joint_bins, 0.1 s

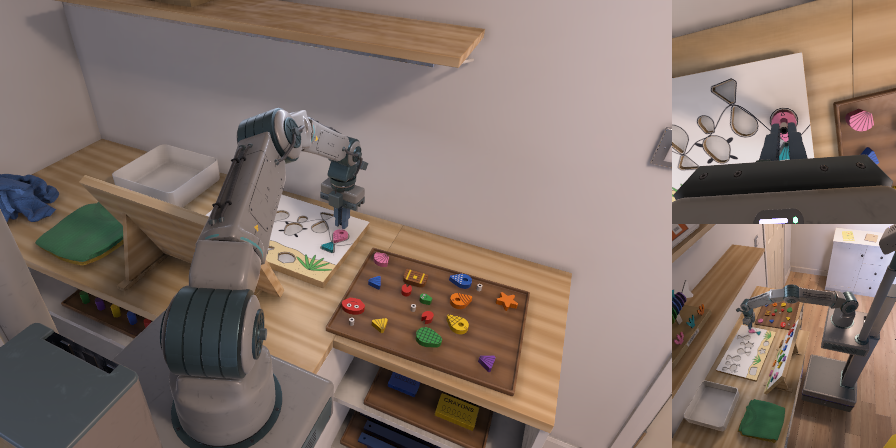R joints -23 71 -27 59 30 57 2, 720 121 70, 1 -1 -100, -10 -99 1, 11. Torso joints 611. Base. Camera -261 -325 861, 73 34 -59, 44 -90 2

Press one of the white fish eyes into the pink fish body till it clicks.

128 128 128 128 128 128 128 0 128 128 128 128
